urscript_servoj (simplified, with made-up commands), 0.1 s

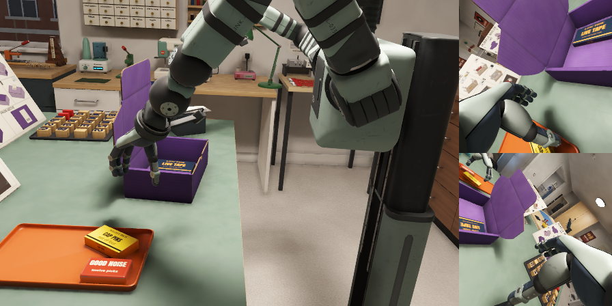R joints 137 83 69 118 57 -13 -80, 468 -292 239, 21 14 -97, 78 57 25, 81, tips 13 -10 103, 18 88 105, 4 89 106, -11 90 102. L joints 150 24 -2 120 -6 -1 -44, 487 228 113, -2 0 -100, -89 46 1, 74, tips 12 4 104, 18 -83 105, 3 -83 105, -10 -83 102. Torso joints 713. Base. Camera 251 923 442, 8 -93 -36, -99 -10 5
right: servoj([2.3835, 1.4406, 1.2047, 2.0524, 0.9942, -0.2318, -1.4029])
right: rq_move(0)
right: set_thumb([0.013, -0.010, 0.103])
right: set_index([0.018, 0.088, 0.105])
right: set_middle([0.004, 0.089, 0.106])
right: set_ring([-0.011, 0.090, 0.102])
left: servoj([2.6120, 0.4171, -0.0352, 2.0951, -0.1124, -0.0092, -0.7766])
left: rq_move(21)
left: set_thumb([0.012, 0.004, 0.104])
left: set_index([0.018, -0.083, 0.105])
left: set_middle([0.003, -0.083, 0.105])
left: set_ring([-0.010, -0.083, 0.102])
set_torso([0.713])
set_base([0.000, 0.000, 0.0000])

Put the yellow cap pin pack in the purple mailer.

right: servoj([2.3848, 1.4394, 1.2056, 2.0506, 0.9958, -0.2334, -1.4026])
right: set_thumb([0.013, -0.010, 0.104])
right: set_index([0.018, 0.089, 0.104])
left: servoj([2.6284, 0.3654, -0.0268, 2.1323, 0.0264, 0.1238, -0.4638])
left: rq_move(20)
set_base([0.000, 0.000, 0.0003])
